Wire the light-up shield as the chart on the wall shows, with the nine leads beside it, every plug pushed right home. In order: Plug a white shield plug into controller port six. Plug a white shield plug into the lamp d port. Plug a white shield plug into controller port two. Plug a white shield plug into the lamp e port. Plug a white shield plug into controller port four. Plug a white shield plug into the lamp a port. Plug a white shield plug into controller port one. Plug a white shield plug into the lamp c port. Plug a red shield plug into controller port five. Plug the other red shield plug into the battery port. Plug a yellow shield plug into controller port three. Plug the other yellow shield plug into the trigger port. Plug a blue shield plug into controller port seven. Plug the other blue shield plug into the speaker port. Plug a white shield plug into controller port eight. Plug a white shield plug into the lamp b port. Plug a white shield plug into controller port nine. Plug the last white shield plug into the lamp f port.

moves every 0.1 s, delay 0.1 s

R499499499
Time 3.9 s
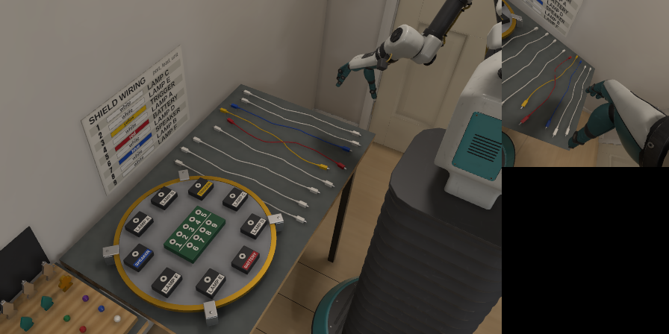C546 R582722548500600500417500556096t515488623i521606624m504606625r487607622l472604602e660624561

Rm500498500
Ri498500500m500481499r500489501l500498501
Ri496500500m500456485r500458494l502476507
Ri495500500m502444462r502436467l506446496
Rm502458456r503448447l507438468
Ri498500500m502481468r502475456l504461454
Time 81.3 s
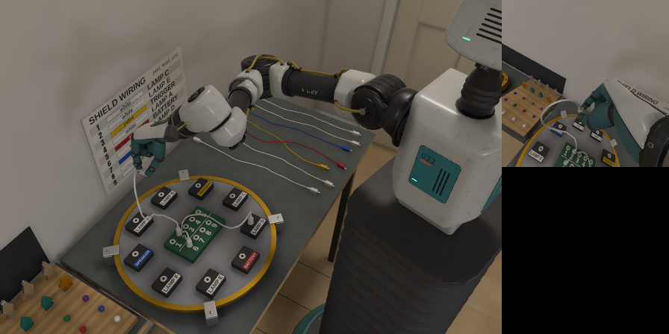C546 R443690430474593475410486541000t516537624i516558626m507545563r490543556l478542551e507678502

R533521463480497505500e512519507
R529526470481498505500e514504515
R527530474481499504500e513484521
R526535480482498503500t502514495i503484494e513488519
R526538485483498502500t502513496i503485495
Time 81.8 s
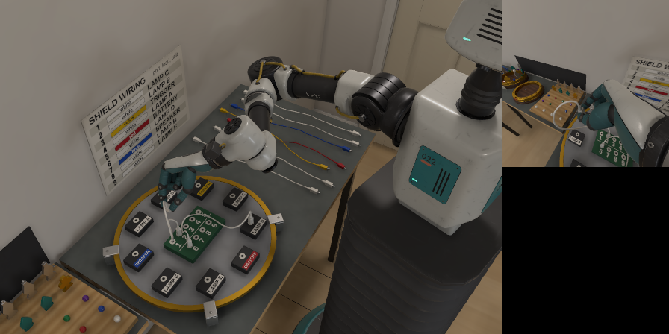C546 R457701415467578447410491542000t516537624i516558626m507545563r490543556l478542551e513683506

R526542489484498501500t502516494i503482493
R526545493486497500500t502518493i503480492
R525546496489496499500t503522492i504477490
R518533498493497499500t503524490i505475489
Rt503525489i505474487
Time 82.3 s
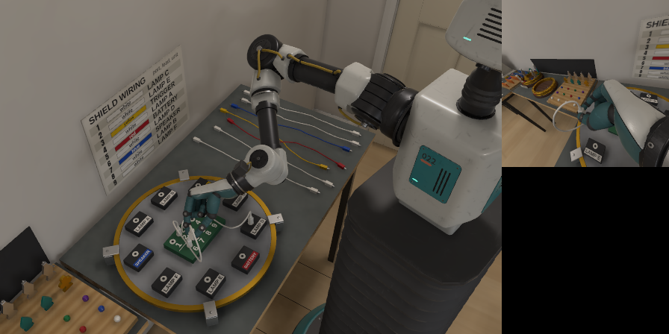C546 R468721411469564430408498539000t516537624i516558626m507545563r490543556l478542551e514670511

R502503497t503524490i505475488
Rt502517494i503482493
Rt501511497i502488496
Rt501512496
hold
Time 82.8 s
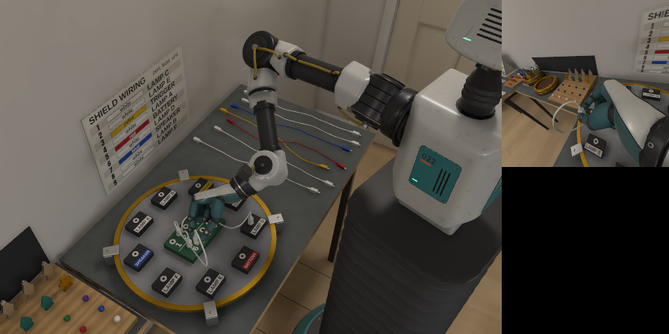C546 R470723411470563429408499538001t515536625i516558626m507545563r490543556l478542551e511666509

Rt502513496
hold
R500499498
hold
hold
hold
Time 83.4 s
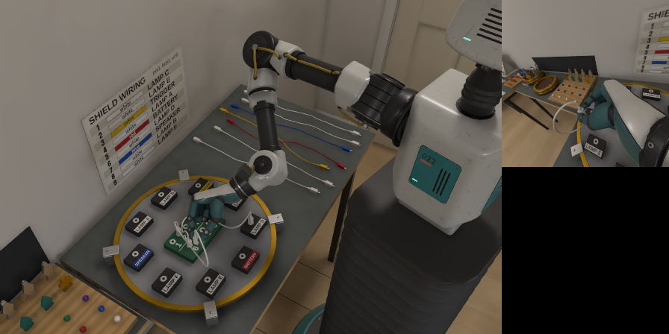C546 R469723411470563429408499538001t515536625i516558626m507545563r490543556l478542551e511666509

hold
R500499499
R499499500
R497498501500501500500
R495497501500502500500
R493495502499502500500
R492495503499503501500
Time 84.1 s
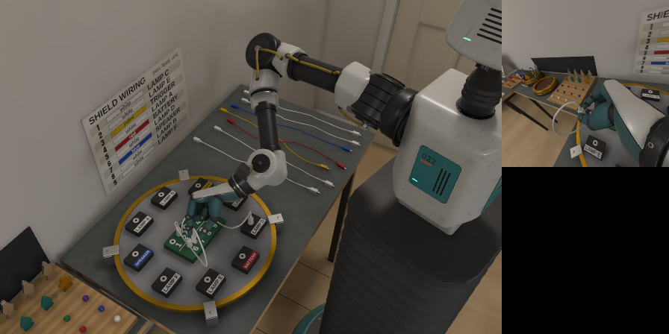C546 R468722412469563429408499539001t515536625i516558626m507545563r490543556l478542551e513668510

R492495505498504501500
R491495505499504501500
R491496505499504501500
R492496504499503501500e523538504
R494497503499503501500e525543501
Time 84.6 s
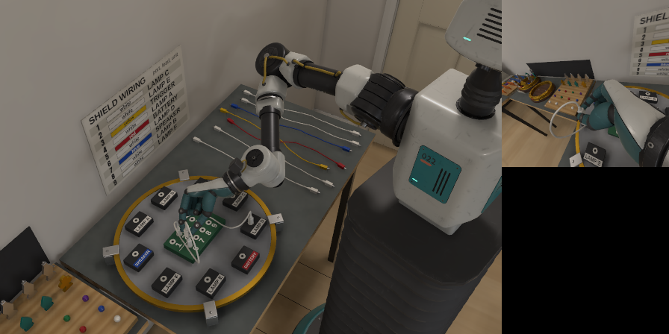C546 R464720415465562429410499544001t515536625i516558626m507545563r490543556l478542551e520679513

R494497501498503500500
R491497502498505501500e498499499
R489497503498506501500e482471499
R490497503499505502500e486477500
R493498501499503501500e504508499
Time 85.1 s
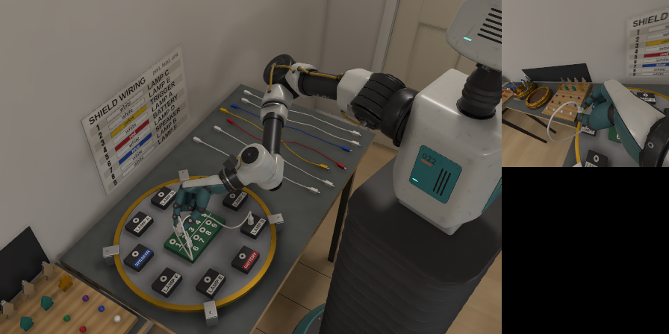C546 R460719417459559430413500550001t515536625i516558626m507545563r490543556l478542551e523685514

R496498500e517531498
R497499501499503500500e509513499
R495499503499504501500e497492500
R493500505499505501500e500501500
R492500504499505501500e511518498
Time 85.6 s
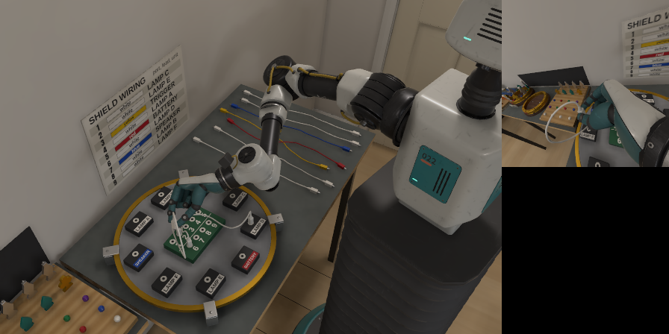C546 R457719419455558431416499554001t515536625i516558626m507545563r490543556l478542551e524687513

R494499503e504507499
R496499502500502501500t503513496e489482501
R497499501500502501500
R497500501499502501500e502504500
R497500500499502501500e515529497
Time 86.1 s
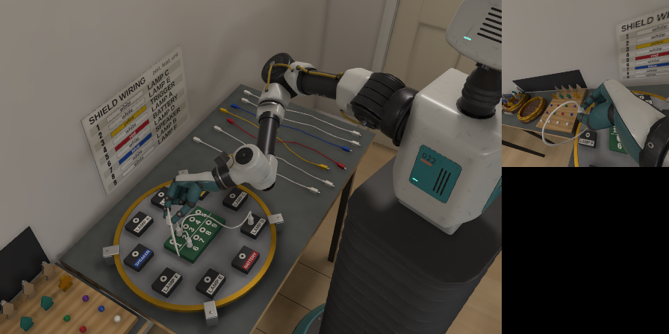C546 R454719422451556433419499558001t516536625i516558626m507545563r490543556l478542551e523685513

R497500500499502501500e521540494
R498501499499502501500e519537491
R498501499499502501500e517533490
R497502498499502501500e514529489
R497501498499502501500
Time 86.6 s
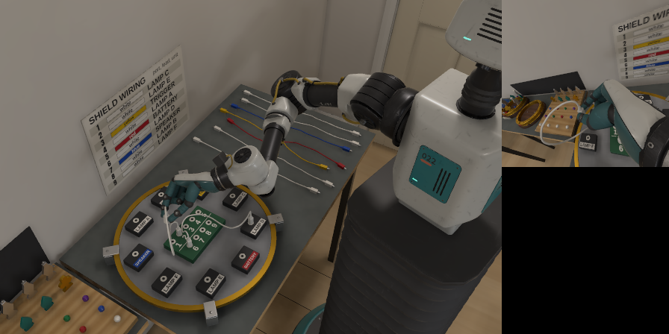C546 R452719423448554434421499561001t516536625i516558626m507545563r490543556l478542551e531700511

R497501497499502500500
R498501497500502500500
hold
R500500498500501501500
hold
